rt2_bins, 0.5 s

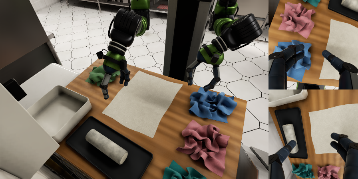R 644 -50 168, 17 -5 -99, -98 7 -17, 86, tips 0 -52 146, 12 51 147, -12 51 147. L 463 220 143, 50 -5 -86, 12 -98 13, 44, tips 0 31 145, 12 -30 146, -12 -30 146. Base. Camera 960 251 600, -57 -39 -72, -50 87 -7

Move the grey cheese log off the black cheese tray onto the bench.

0 128 128 113 128 128 128 81 128 128 128 128 128 128 128 128 128 128 128 112 128 128 128 166 128 128 128 128 128 128 128 128 128 128 128 128
